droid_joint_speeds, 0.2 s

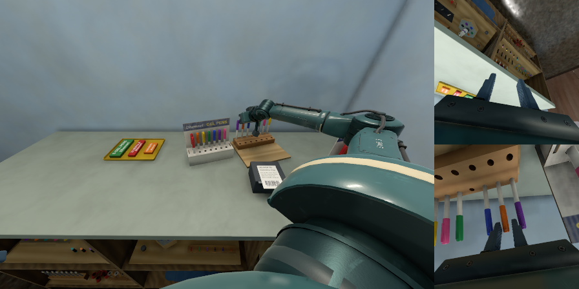R joints 55 86 -61 88 56 -38 41, 538 -610 149, 73 -30 -61, 38 93 0, 22. L joints 120 60 -125 122 -103 59 -125, 467 244 139, 42 -7 -90, 17 99 0, 46. Torso joints 370. Base. Head -40 36. Camera 96 -56 495, 62 -52 -58, -64 -77 0

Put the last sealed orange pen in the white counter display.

[0.01, -0.01, 0.01, -0.02, 0.05, -0.03, -0.05, 0.91, 0.00, 0.00, 0.00, 0.00, 0.00, 0.00, 0.00, 0.59, 0.000, 0.000, 0.000, 0.00, 0.00, 0.00]
